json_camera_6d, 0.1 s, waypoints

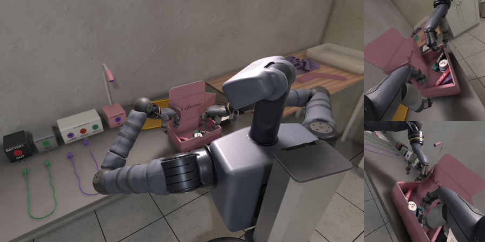R 123 25 1121, -25 72 65, -85 -48 21, 20, tips 15 30 125, 24 64 125, 7 64 126, -10 40 66, -21 39 60. L -50 36 1118, 11 74 66, -66 55 -51, 40, tips 15 -19 124, 24 -74 125, 6 -75 125, -10 -40 66, -21 -39 59. Base. Camera 1588, -2 -81 -58
{"right": {"position": [0.123, 0.025, 1.121], "rotation": [-0.462, 0.500, -0.733, -0.851, -0.481, 0.208], "gripper": 0.020, "thumb": [0.015, 0.030, 0.125], "index": [0.024, 0.064, 0.125], "middle": [0.007, 0.064, 0.126], "ring": [-0.010, 0.040, 0.066], "little": [-0.021, 0.039, 0.060]}, "left": {"position": [-0.050, 0.036, 1.118], "rotation": [0.740, 0.380, -0.555, -0.663, 0.551, -0.507], "gripper": 0.040, "thumb": [0.015, -0.019, 0.124], "index": [0.024, -0.074, 0.125], "middle": [0.006, -0.075, 0.125], "ring": [-0.010, -0.040, 0.066], "little": [-0.021, -0.039, 0.059]}, "base": [0.000, 0.000, 0.000]}

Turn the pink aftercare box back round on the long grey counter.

{"right": {"position": [0.126, 0.027, 1.123], "rotation": [-0.694, 0.410, -0.592, -0.710, -0.527, 0.468], "gripper": 0.020, "thumb": [0.014, 0.029, 0.124], "index": [0.024, 0.064, 0.125], "middle": [0.007, 0.064, 0.126], "ring": [-0.010, 0.040, 0.066], "little": [-0.021, 0.039, 0.060]}, "left": {"position": [-0.051, 0.036, 1.118], "rotation": [0.742, 0.374, -0.556, -0.659, 0.558, -0.504], "gripper": 0.041, "thumb": [0.015, -0.019, 0.124], "index": [0.024, -0.074, 0.125], "middle": [0.006, -0.075, 0.125], "ring": [-0.010, -0.040, 0.066], "little": [-0.021, -0.039, 0.059]}, "base": [0.000, 0.000, 0.000]}
